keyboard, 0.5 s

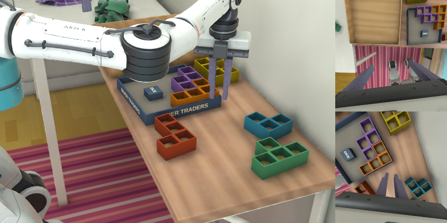R 127 563 989, 1 100 6, 98 0 -20, 21. L -254 399 1234, 0 100 0, 49 0 -87, 128. Camera 637, 0 53 85, 100 1 0

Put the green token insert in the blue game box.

R> d60 f1 s108 i2 e30 l1
